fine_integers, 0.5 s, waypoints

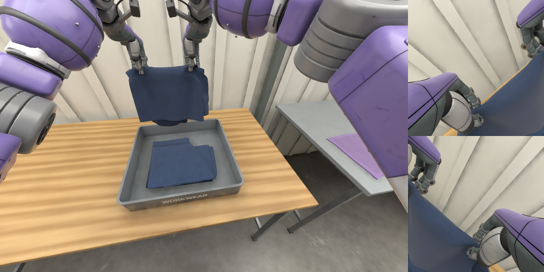R 688 -48 1194, 0 0 -100, 98 19 0, 1, tips 21 43 123, 22 61 126, 4 56 125, -12 52 122. L 687 127 1193, -1 -1 -100, -99 11 1, 3, tips 16 -39 123, 24 -57 125, 4 -57 125, -12 -53 122. Base. Head -9 43. Camera 155 -12 1351, 72 -11 -68, -15 -99 0
68787,-4798,119368,20036,24186,40,61,2108,4302,12278,2164,6102,12619,389,5623,12461,-1232,5181,12179,68746,12672,119293,20844,-23377,15,315,1553,-3908,12346,2366,-5704,12545,438,-5742,12497,-1244,-5260,12195,0,0,0,-1514,7506

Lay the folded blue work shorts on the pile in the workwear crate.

68695,-4834,110322,20046,24183,-9,0,1936,6868,10959,1987,3880,11706,444,4883,12093,-1233,5175,12180,68729,12710,110323,20842,-23381,30,0,1874,-6773,10909,1953,-3934,11740,429,-4851,12057,-1219,-5181,12171,9,15,1,-1540,7519
